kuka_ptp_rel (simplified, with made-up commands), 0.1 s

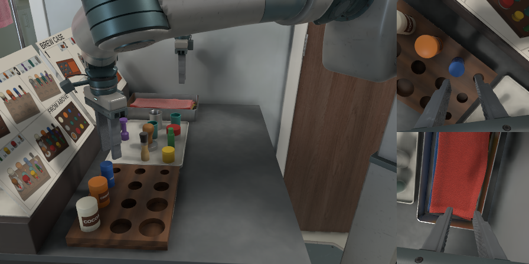R joints 78 -12 -87 34 79 -83 -3, 732 103 144, 0 0 -100, 75 -66 0, 39. L joints 34 90 -57 110 81 -68 -64, 406 587 127, 1 0 -100, 100 7 1, 46. Torso joints 795. Base. Camera -319 894 571, 68 -57 -46, -64 -77 1

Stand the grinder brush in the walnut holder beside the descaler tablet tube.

R: PTP_REL {A1 0.00, A2 0.08, A3 -0.01, A4 0.19, A5 -0.01, A6 -0.01, A7 0.11}
L: PTP_REL {A1 0.86, A2 -2.47, A3 0.64, A4 0.92, A5 -1.49, A6 -2.51, A7 2.66}
L: GRIP(42.5)
